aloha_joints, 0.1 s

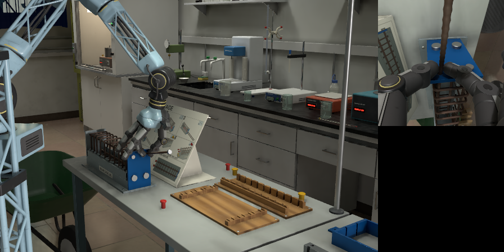R joints 23 40 -41 118 47 52 134, 396 -407 142, 7 24 -97, -64 75 14, 6, tips 0 -16 176, 30 100 175, 0 13 178, -30 100 175. Torso joints 609. Base. Camera -1214 -827 621, 96 16 -23, 16 -99 0
[0.409, 0.693, -0.713, 2.060, 0.816, 0.908, 2.343, 0.04, 0.000, -0.016, 0.176, 0.030, 0.100, 0.175, 0.000, 0.013, 0.178, -0.030, 0.100, 0.175, 0.609, 0.000, 0.000, 0.000]

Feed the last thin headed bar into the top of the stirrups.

[0.409, 0.693, -0.713, 2.060, 0.816, 0.908, 2.343, 0.07, 0.000, -0.020, 0.175, 0.030, 0.104, 0.172, 0.000, 0.017, 0.177, -0.030, 0.104, 0.172, 0.609, 0.000, 0.000, 0.000]
